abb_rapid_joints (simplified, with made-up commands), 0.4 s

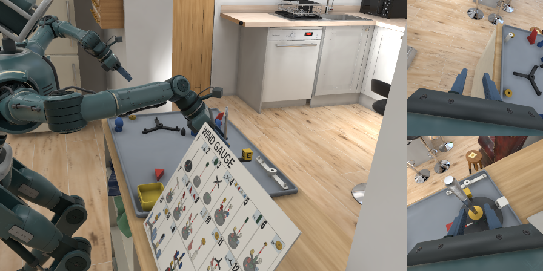R joints 121 64 -118 92 -107 59 47, 600 -433 964, 64 -18 -74, -26 -97 1, 41. L joints 137 69 -122 138 -111 70 72, 433 250 967, 68 0 -74, 0 -100 0, 36. Torso joints 270. Base. Camera 195 -1390 1450, 31 86 -41, 95 -32 4
T_ROB_R: MoveAbsJ [120.7,64.3,-117.7,91.5,-106.9,59.0,47.3], v10, fine, tool0;
T_ROB_R: g_MoveTo 40.8;
T_ROB_L: MoveAbsJ [137.0,68.9,-122.3,138.1,-110.5,70.2,72.2], v10, fine, tool0;
T_ROB_L: g_MoveTo 36.0;
Set_torso [269.5];
Set_base [0.0,0.0,0.0];

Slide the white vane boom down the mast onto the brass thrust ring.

T_ROB_R: MoveAbsJ [121.8,66.0,-117.3,94.5,-107.6,60.7,48.3], v30, fine, tool0;
T_ROB_R: g_MoveTo 44.4;
